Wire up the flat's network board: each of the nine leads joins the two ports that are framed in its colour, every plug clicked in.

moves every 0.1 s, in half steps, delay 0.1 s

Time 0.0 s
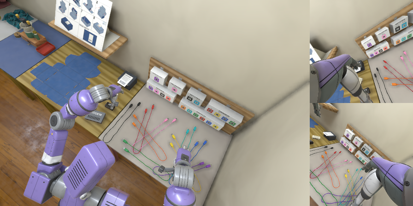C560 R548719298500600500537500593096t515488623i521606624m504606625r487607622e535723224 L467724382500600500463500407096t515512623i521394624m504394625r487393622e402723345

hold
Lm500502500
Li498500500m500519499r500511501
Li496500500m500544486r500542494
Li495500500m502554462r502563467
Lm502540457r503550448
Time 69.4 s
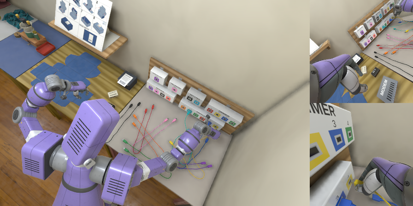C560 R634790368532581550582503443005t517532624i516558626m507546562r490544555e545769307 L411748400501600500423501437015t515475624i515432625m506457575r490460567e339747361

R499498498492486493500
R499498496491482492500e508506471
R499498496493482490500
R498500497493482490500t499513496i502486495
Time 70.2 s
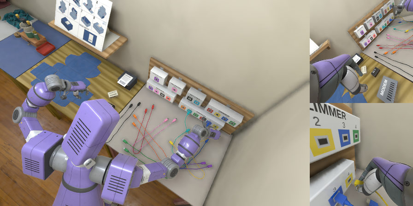C560 R634790367531582548591489459005t516532624i516558626m507546562r490544555e547771299 L411748400501600500423501437015t515475624i515432625m506457575r490460567e339747361

hold
hold
R501498502501504502500
R501498504502508503500
R502498506504510505500
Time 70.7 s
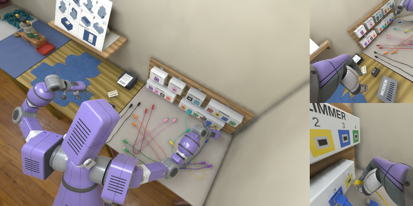C560 R634789368532582548590491456005t516532624i516558626m507546562r490544555e547771300 L411748400501600500423501437015t515475624i515432625m506457575r490460567e339747361

R502500506505510504500
R505500506
R505502506
R505500506
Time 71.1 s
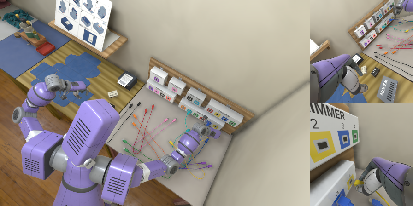C560 R635789369533581549588493452005t516532624i516558626m507546562r490544555e546770303 L411748400501600500423501437015t515475624i515432625m506457575r490460567e339747361

R502500506
R504500505
R505500506t500513497i503485495
hold
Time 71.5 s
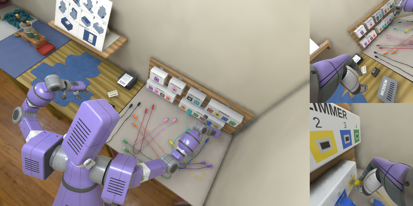C560 R635790370533581549588493452005t515532624i516558626m507546562r490544555e546769304 L411748400501600500423501437015t515475624i515432625m506457575r490460567e339747361

hold
Rt501516495i502483493m500499501
Rt502519494i503480492
Rt502521492i504478490
